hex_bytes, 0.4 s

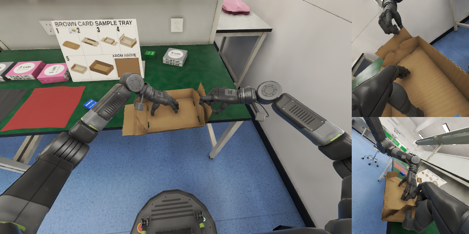R 135 436 353, -47 88 11, -85 -48 20, 19, tips 17 23 106, 17 71 107, 6 44 75, -10 40 66, -22 39 60. L -48 515 391, 3 100 1, -98 3 -18, 96, tips 15 12 122, 21 -105 124, 4 -106 125, -12 -106 122, -28 -104 103. Base. Head -6 46. Camera 530, 1 82 58, 100 -1 0

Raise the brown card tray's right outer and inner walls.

82C879812800800800D1580080080080080080080080080080080080080080080080080080080080080014C800800800800800800800800800800800800800800800800800800800800
